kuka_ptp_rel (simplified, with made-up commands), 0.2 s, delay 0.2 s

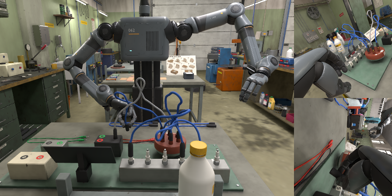R joints 5 54 -60 109 -34 -1 3, 438 -58 95, 78 20 -59, -21 98 5, 9, tips 17 33 123, 25 59 124, 6 59 124, -13 42 57. L joints -14 112 -46 100 35 48 54, 418 470 223, 17 -38 -91, -83 44 -34, 24, tips 17 -26 123, 25 -67 125, 6 -67 125, -13 -40 67. Torso joints 784. Base. Camera 1281 106 473, -96 -8 -28, -8 100 -1

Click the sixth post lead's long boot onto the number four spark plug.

R: PTP_REL {A1 2.63, A2 -2.97, A3 2.84, A4 -3.70, A5 1.32, A6 6.72, A7 -2.24}
R: GRIP(0.0)
L: PTP_REL {A1 0.06, A2 -0.25, A3 0.09, A4 -0.25, A5 -0.34, A6 -0.04, A7 0.30}
L: GRIP(24.5)
